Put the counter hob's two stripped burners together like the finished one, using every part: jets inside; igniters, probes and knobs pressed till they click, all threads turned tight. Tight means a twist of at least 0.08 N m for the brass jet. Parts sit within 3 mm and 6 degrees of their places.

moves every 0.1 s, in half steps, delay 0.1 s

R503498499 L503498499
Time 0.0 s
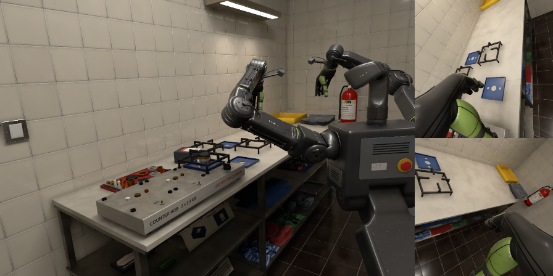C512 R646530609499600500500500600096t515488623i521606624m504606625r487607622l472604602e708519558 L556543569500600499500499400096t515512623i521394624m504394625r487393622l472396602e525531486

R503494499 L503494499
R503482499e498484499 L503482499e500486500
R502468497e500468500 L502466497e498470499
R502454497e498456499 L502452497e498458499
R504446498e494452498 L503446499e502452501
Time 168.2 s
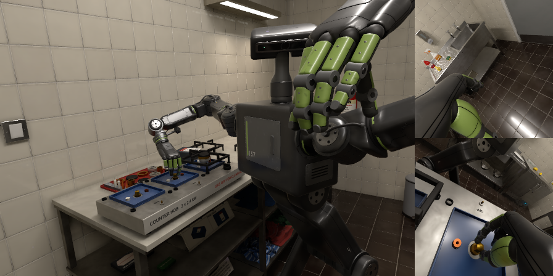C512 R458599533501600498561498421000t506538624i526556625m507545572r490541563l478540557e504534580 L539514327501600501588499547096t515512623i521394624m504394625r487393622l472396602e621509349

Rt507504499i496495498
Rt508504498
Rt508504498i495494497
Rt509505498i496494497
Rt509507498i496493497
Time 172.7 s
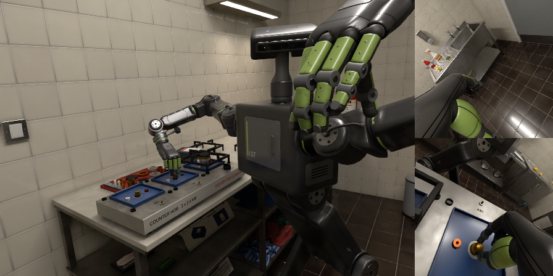C512 R458599532501600498561498421003t511534625i519559625m507545572r490541563l478540557e504534580 L539514327501600501588499548096t515512623i521394624m504394625r487393622l472396602e621509349

Rt507508498
Rt504499500i499501500
Rt502496500i499504500
Rt501496500i499504500
Rt497497500i503503500
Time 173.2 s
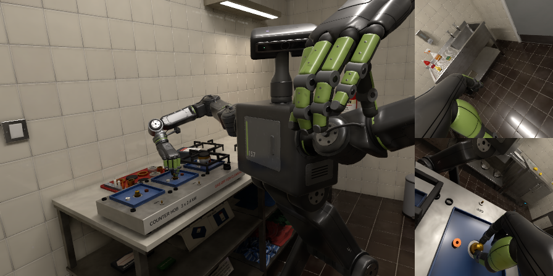C512 R458599532501600498561498421007t516531624i515562625m507545572r490541563l478540557e504534580 L539514327501600501588499548096t515512623i521394624m504394625r487393622l472396602e621509349

Rt491500500i508500500
Rt487504500i511496500
Rt488506500i510494500
Rt495507500i504494500
Rt503509499i499492498
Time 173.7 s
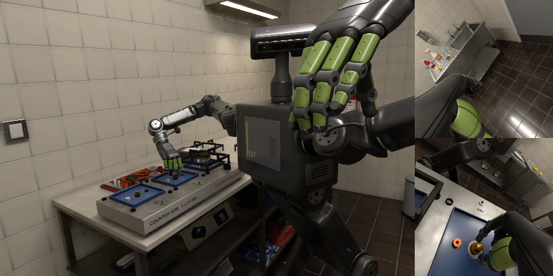C512 R458599532501600498561498421004t503533625i528559625m507545572r490541563l478540557e504534580 L539514327501600501588499548096t515512623i521394624m504394625r487393622l472396602e621509349

Rt507510499i495491498
Rt508506499
Ri496494498
Rt507503499
Rt508504499i496495497
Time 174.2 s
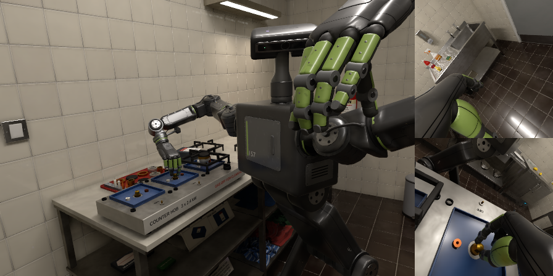C512 R458599532501600498561498421000t506538624i525556626m507545572r490541563l478540557e504534580 L539514327501600501588499548096t515512623i521394624m504394625r487393622l472396602e621509349

Rt508504498i495494497
Rt509505498i495494497
Rt509506498i496493497
Rt508507498i496492497
Rt507508498i498492498
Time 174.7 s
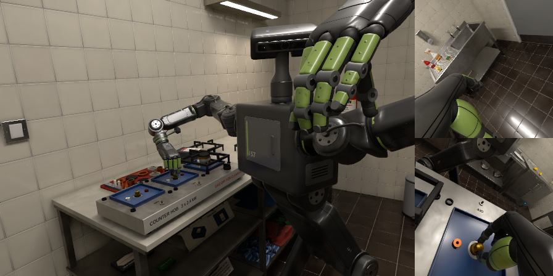C512 R458599532501600498561498421003t512534624i518559625m507545572r490541563l478540557e504534580 L539514327501600501588499548096t515512623i521394624m504394625r487393622l472396602e621509349

Rt504500500i498500500
Rt503498500i500503500
Rt502496500i499504500
Rt499497499i501503499
Rt493498500i506501500
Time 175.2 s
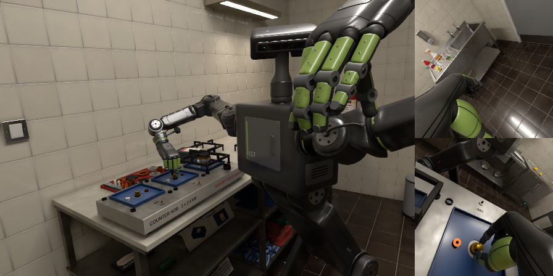C512 R458599532501600498561498421008t517530625i515563626m507545572r490541563l478540557e504534580 L539514327501600501588499548096t515512623i521394624m504394625r487393622l472396602e621509349

Rt489502500i511498500
Rt487505500i511495500
Rt493507500i507494500
Rt500508499i501493499
Rt506509499i496491498
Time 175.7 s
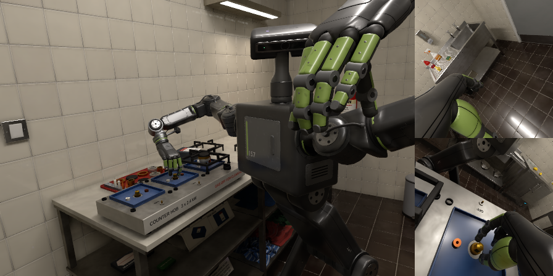C512 R458599532501600498561498421002t503534625i528558625m507545572r490541563l478540557e504534580 L539514327501600501588499548096t515512623i521394624m504394625r487393622l472396602e621509349

Rt507509499i495491498
Rt507504500i496494498
Ri496494498
Rt507504499i496495498
Rt508504498i496495497
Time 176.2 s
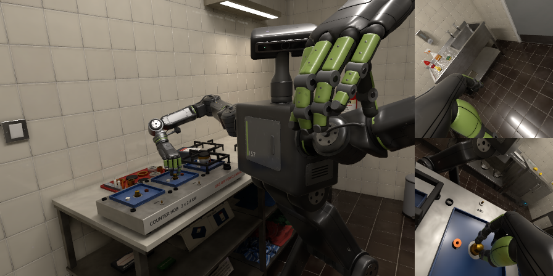C512 R458599532501600498561498421000t507537625i524556626m507545572r490541563l478540557e504534580 L539514327501600501588499548096t515512623i521394624m504394625r487393622l472396602e621509349

Rt509505498i496494497
Rt509506498i495493497
Rt509507498
Ri497492497
hold
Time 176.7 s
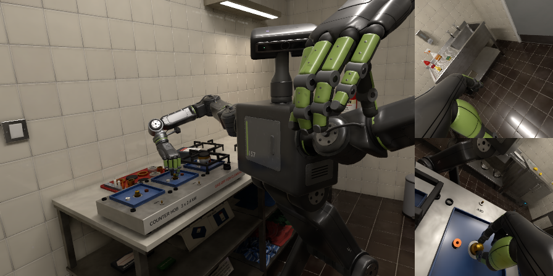C512 R458599532501600498561498421003t513533625i517559626m507545572r490541563l478540557e504534580 L539514327501600501588499548096t515512623i521394624m504394625r487393622l472396602e621509349

Rt503499500i498501500
Rt503496500i499504500
R500500500t502496500
Rt496497499i504503499
Rt490501500i509499500
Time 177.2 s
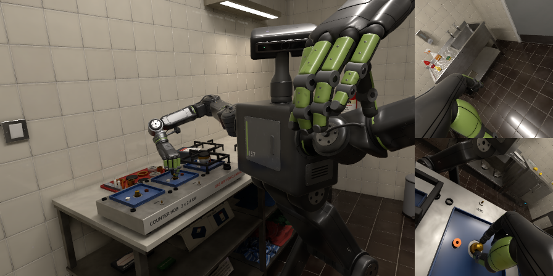C512 R458599532501600498561498421009t517530625i515563625m507545572r490541563l478540557e504534580 L539514327501600501588499548096t515512623i521394624m504394625r487393622l472396602e621509349

Rt487505500i512496500
Rt490507500i509494500
Rt497507499i503493499
Rt503508499i497492499
Rt507509499i495491498
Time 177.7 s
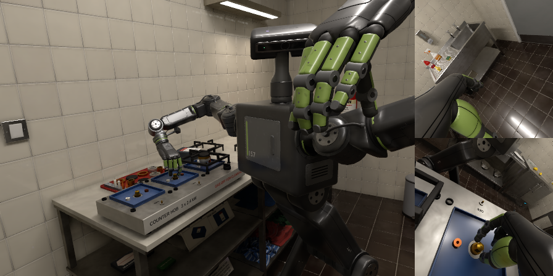C512 R458599533501600498561498421001t503535625i528558625m507545572r490541563l478540557e504534580 L539514327501600501588499548096t515512623i521394624m504394625r487393622l472396602e621509349

Rt508505500i496494499
hold
Rt507504499i496495498
Rt508504498
Rt508504498i495494497
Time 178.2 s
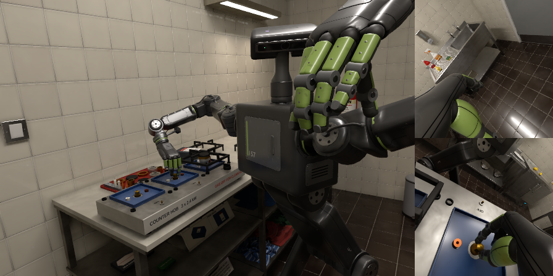C512 R458599533501600498561498421000t507537625i524557626m507545572r490541563l478540557e504534580 L539514327501600501588499548096t515512623i521394624m504394625r487393622l472396602e621509349

Rt509505498i496494497
Rt509506498i496493497
Ri496492497
Rt507508497
Rt504500500i498500500
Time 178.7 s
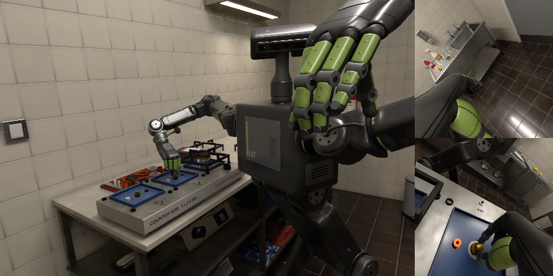C512 R458599532501600498561498421004t513533625i517559626m507545572r490541563l478540557e504534580 L539514327501600501588499548096t515512623i521394624m504394625r487393622l472396602e621509349

Rt503497500i500503500
Rt502496500i500504500
Rt498497500i502503500
Rt492499500i507501500
Rt488503500i511497500
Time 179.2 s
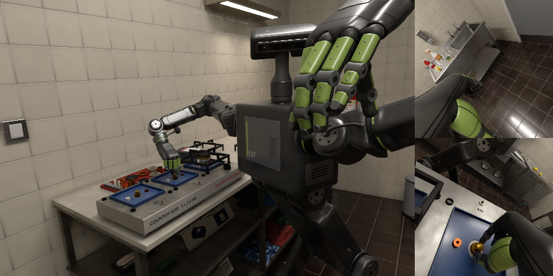C512 R458599533501600498561498421010t515529625i517563626m507545572r490541563l478540557e504534580 L539514327501600501588499548096t515512623i521394624m504394625r487393622l472396602e621509349

Rt488506500i511495500
Rt494507500i505494499
Rt501508499i499492498
Rt506509499i495491498
Rt507508499i495491498
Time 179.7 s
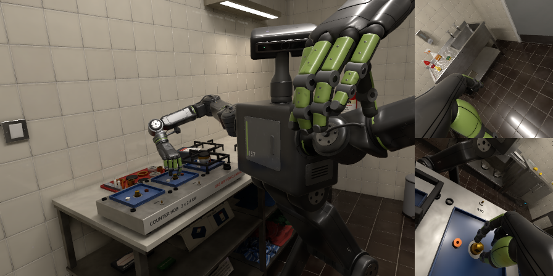C512 R458599533501600498561498421000t505538624i527556625m507545572r490541563l478540557e504534580 L539514327501600501588499548096t515512623i521394624m504394625r487393622l472396602e621509349

Rt506504500i496494499
Rt507504499i497495498
Rt508504499i497495498
Rt508504498i496495497
Rt509505498i495494497
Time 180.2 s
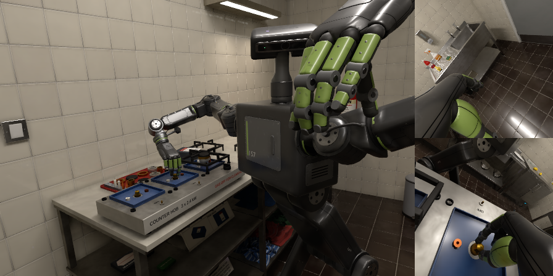C512 R458599532501600498561498421000t508537625i524557626m507545572r490541563l478540557e504534580 L539514327501600501588499548096t515512623i521394624m504394625r487393622l472396602e621509349

Rt509506498i495493497
Rt508507498i496493497
Rt508508497
hold
Rt503498500i499502500
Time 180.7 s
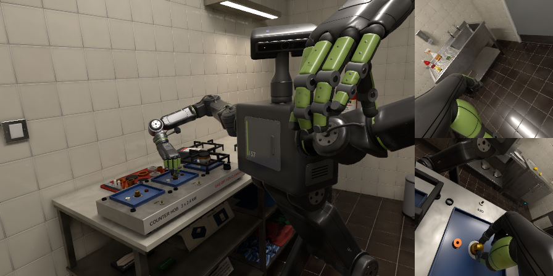C512 R458599532501600498561498421004t515533624i516560625m507545572r490541563l478540557e504534580 L539514327501600501588499548096t515512623i521394624m504394625r487393622l472396602e621509349

Rt502495500i499504500
Rt500496500i500504500
Rt495498500i505502500
Rt489502500i510498500
Rt487505500i512495500
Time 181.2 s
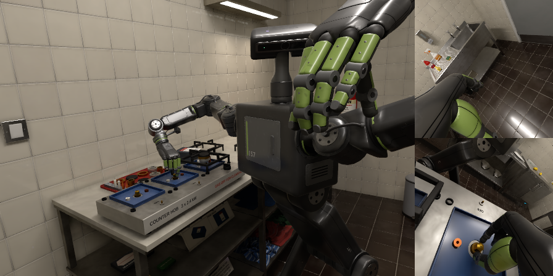C512 R458599533501600498561498421010t515529624i517564625m507545572r490541563l478540557e504534580 L539514327501600501588499548096t515512623i521394624m504394625r487393622l472396602e621509349

Rt491507500i508494500
Rt498507500i501493499
Rt504509499i496492498
Rt508509499i495491498
Rt507505499i496494498
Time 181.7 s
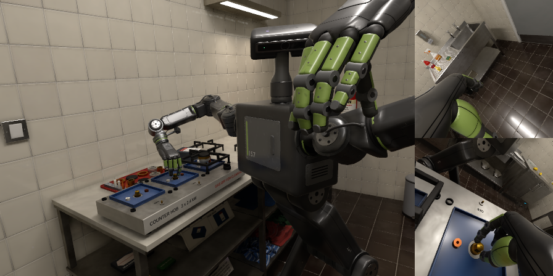C512 R458599533501600498561498421000t505539624i526556625m507545572r490541563l478540557e504534580 L539514327501600501588499548096t515512623i521394624m504394625r487393622l472396602e621509349

Rt507504499
Rt507504499i496495498
Rt508504499
Rt508504498i495494497
Rt509505498i495494497
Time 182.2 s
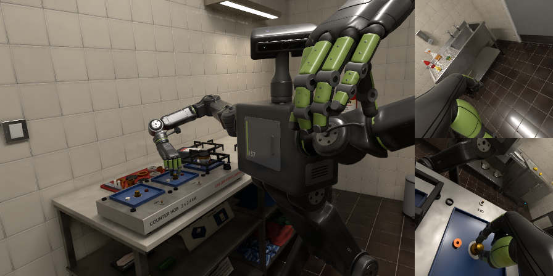C512 R458599532501600498561498421000t508536624i523558626m507545572r490541563l478540557e504534580 L539514327501600501588499548096t515512623i521394624m504394625r487393622l472396602e621509349

Rt509506498
Rt508508498i497492498
hold
Rt504499500i499500500
Rt503496499i500504499
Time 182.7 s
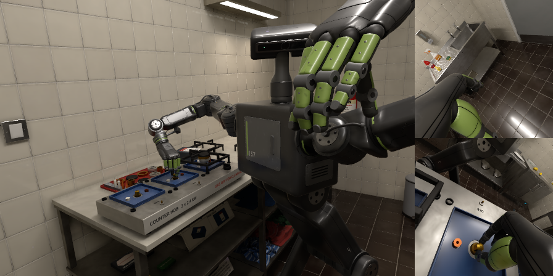C512 R458599532501600498561498421004t514533625i516560626m507545572r490541563l478540557e504534580 L539514327501600501588499548096t515512623i521394624m504394625r487393622l472396602e621509349

Rt502496499i500504499
Rt497497500i503503500
Rt491500500i508500500
Rt487504500i511496500
Rt489506500i510494500
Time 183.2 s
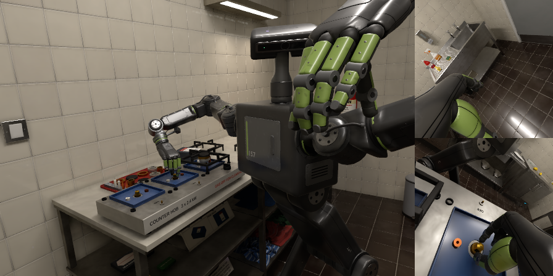C512 R458599533501600498561498421009t511529624i521563625m507545572r490541563l478540557e504534580 L539514327501600501588499548096t515512623i521394624m504394625r487393622l472396602e621509349

Rt495507500i504493499
Rt502508500i498492499
Rt507509499i495491498
Rt508506499i495493498
R498500499i496494498
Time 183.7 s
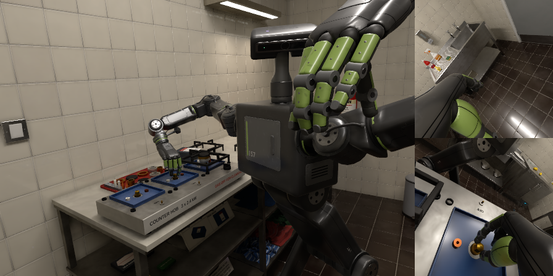C512 R458599533501600498561498421000t505539624i526555625m507545572r490541563l478540557e504534580 L539514327501600501588499548096t515512623i521394624m504394625r487393622l472396602e621509349

Rt507504499i497495498
Rt507504499i496495498
Rt509505498i496495497
Rt509505498i495494497
Rt509506498i496493497
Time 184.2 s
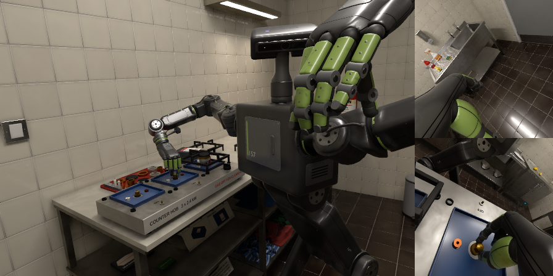C512 R458599532501600498561498421001t509535624i521558626m507545572r490541563l478540557e504534580 L539514327501600501588499548096t515512623i521394624m504394625r487393622l472396602e621509349

Rt508507498i496492497
Rt507508498
Rt504500500i498500500
Rt503498500i500503500
Rt502496500i499504500
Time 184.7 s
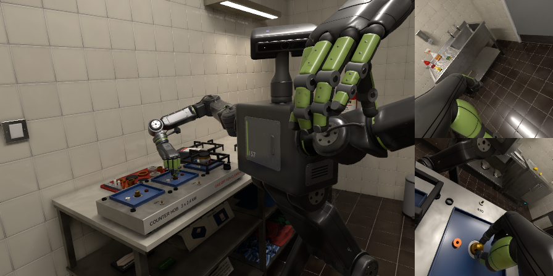C512 R458599532501600498561498421005t515532625i515560626m507545572r490541563l478540557e504534580 L539514327501600501588499548096t515512623i521394624m504394625r487393622l472396602e621509349

Rt499497500i501503500
Rt493498500i506501500
Rt488502500i510498500
Rt487506500i511495500
Rt493507499i507494499
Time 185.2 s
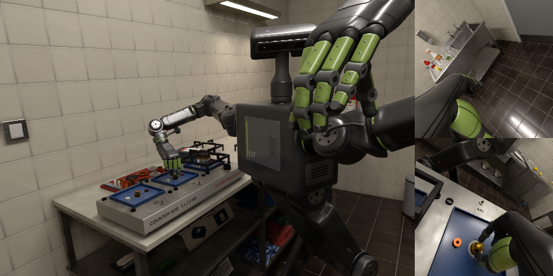C512 R458599532501600498561498421008t507530625i523562626m507545572r490541563l478540557e504534580 L539514327501600501588499548096t515512623i521394624m504394625r487393622l472396602e621509349

Rt500508499i501493499
Rt506509499i496491498
Rt507509499i495491498
Rt507504500i496494499
Ri497494498
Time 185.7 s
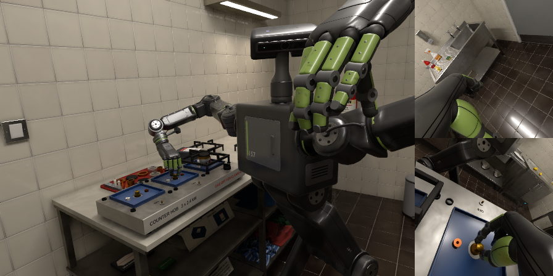C512 R458599532501600498561498421000t506539624i525556625m507545572r490541563l478540557e504534580 L539514327501600501588499548096t515512623i521394624m504394625r487393622l472396602e621509349

Rt507504499i496495498
Rt508504498i496494497
Rt509505498i495494497
Rt509505498i495493497
Rt509507498i496493497
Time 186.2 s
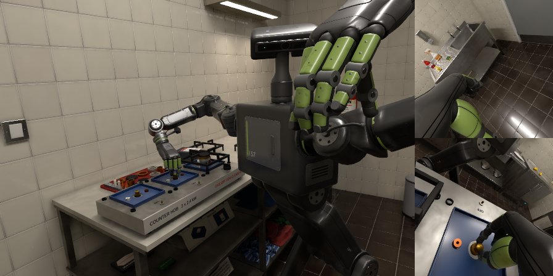C512 R458599532501600498561498421002t509535624i520559626m507545572r490541563l478540557e504534580 L539514327501600501588499548096t515512623i521394624m504394625r487393622l472396602e621509349

hold
Rt507509497
Rt504499500i499501500
Rt503496500i498504500
Rt501496500
